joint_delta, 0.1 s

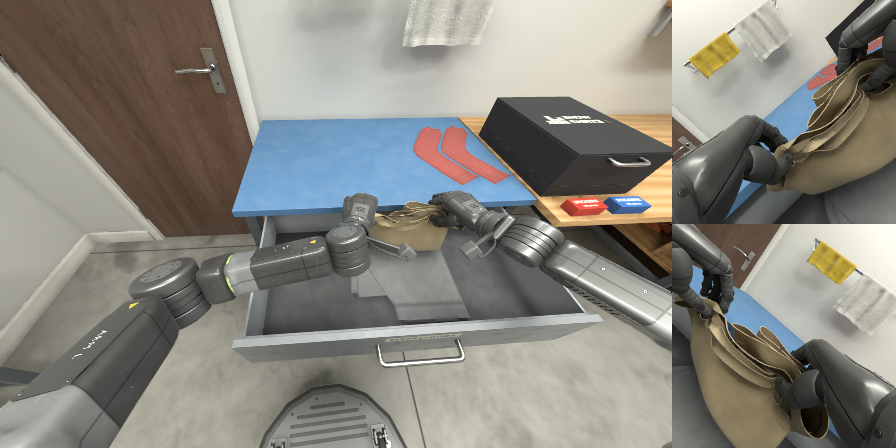R joints 21 73 -23 118 33 -26 41, 534 -318 183, 49 15 -86, 82 24 52, 3, tips 18 46 120, 20 65 126, 4 63 125, -13 58 122, -28 59 109. L joints 69 6 -79 100 -1 -74 71, 543 -139 183, 48 -17 -86, -81 29 -51, 0, tips 18 -47 121, 22 -62 126, 3 -61 126, -13 -54 121, -28 -56 109. Torso joints 192. Base. Head -6 40. Camera 152 -12 615, 66 -8 -75, -10 -99 1

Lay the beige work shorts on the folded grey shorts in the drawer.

R468517513519487493521497t500521489i500479493m500491496r500499500l500500500 L496500490516507480504500t501479489i498520492m501510495r500500500l500500500 B500500500
